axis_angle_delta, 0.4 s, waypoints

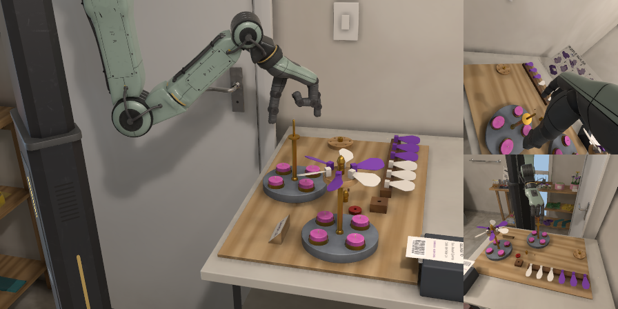R 467 -155 1070, 0 -1 -100, 98 -21 0, 69, tips 20 -6 149, 20 112 150, 8 52 89, -13 48 79. Base. Camera -270 -1365 1622, 38 83 -42, 90 -44 -6

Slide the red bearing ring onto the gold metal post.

position: 6.7 -4.8 -0.3; rotation: -0.12 0.06 -0.99 3.9; gripper: 4.7; thumb: 0.0 1.6 0.0; index: 0.1 -1.6 -1.0; middle: 0.0 0.0 0.0; ring: 0.0 0.0 0.0
base: 0.0 0.0 0.0
